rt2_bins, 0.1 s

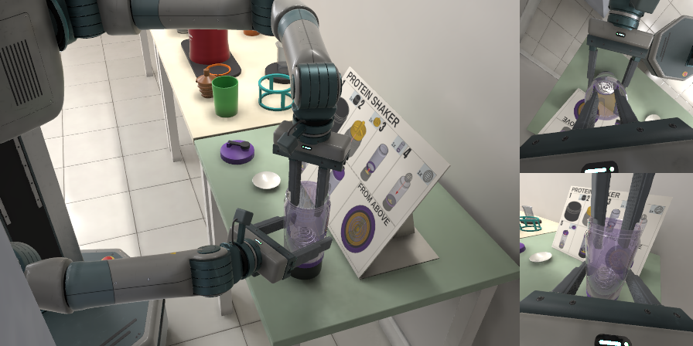R 692 288 98, 7 95 -30, 100 -7 0, 85. L 690 281 172, 0 0 -100, -96 -29 0, 38. Base. Camera 1112 -313 820, -53 58 -62, 74 67 -1

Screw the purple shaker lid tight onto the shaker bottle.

0 128 128 128 128 128 128 110 128 128 133 128 128 128 179 128 128 128
